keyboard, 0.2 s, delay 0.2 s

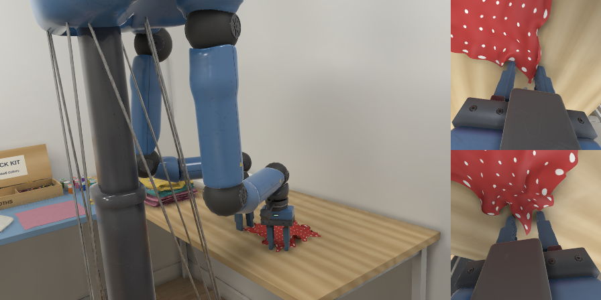R 124 555 1191, 0 100 1, 95 0 -31, 36. L 27 555 1372, 0 100 0, -81 0 -59, 35. Base. Camera 1368, -1 20 98, 100 7 0

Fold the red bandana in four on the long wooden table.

R> x9 L> f1 x13
